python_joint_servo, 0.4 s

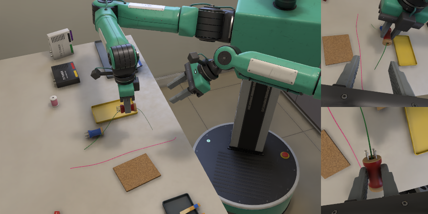R joints 119 86 -110 119 -84 97 -82, 436 -467 158, 1 0 -100, -91 -42 -1, 22. L joints 103 -3 -88 101 -108 47 -129, 432 -309 253, 20 -74 -65, -93 -35 13, 50. Torso joints 543. Camera 1264 -126 1000, -70 -19 -69, -25 97 -1
right.servo_j([2.080, 1.505, -1.913, 2.081, -1.468, 1.691, -1.433])
right.gripper.move(0.022)
left.servo_j([1.789, -0.047, -1.531, 1.767, -1.882, 0.825, -2.258])
left.gripper.move(0.050)
torso.move(0.543)

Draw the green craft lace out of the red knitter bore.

right.servo_j([2.212, 1.426, -1.833, 1.952, -1.357, 1.876, -1.218])
right.gripper.move(0.000)
left.servo_j([1.734, -0.084, -1.536, 1.686, -1.901, 0.637, -2.519])
torso.move(0.544)
